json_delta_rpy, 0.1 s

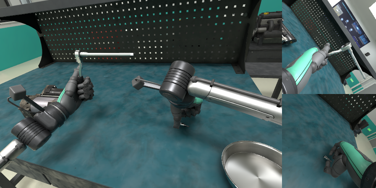R 607 56 823, -1 0 -100, 99 -16 -1, 10, tips 18 29 106, 17 65 108, 7 44 75, -10 40 66, -21 39 59. L 594 307 965, 66 -75 12, -74 -67 -7, 0, tips 54 -100 78, 22 -40 58, 6 -39 51, -12 -38 47, -29 -43 54. Head 19 13. Camera 236 31 1155, 80 32 -51, 31 -95 -10

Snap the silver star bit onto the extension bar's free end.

{"right": {"position": {"x": -0.1, "y": -0.4, "z": -1.2}}}
